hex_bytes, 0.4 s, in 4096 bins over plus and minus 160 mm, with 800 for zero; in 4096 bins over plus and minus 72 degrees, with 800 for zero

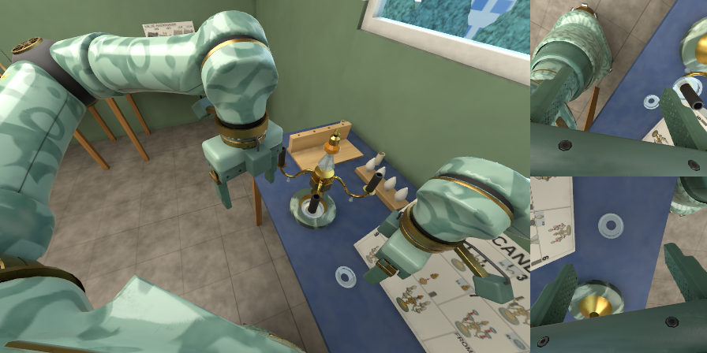R 231 389 131, 1 100 0, -78 1 -62, 87. L -30 285 228, 0 100 0, 79 0 61, 87. Base. Head 21 48. Camera 636, 0 74 67, 100 0 0

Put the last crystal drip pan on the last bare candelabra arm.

800800800800800800362800800800800800800359800727856800800
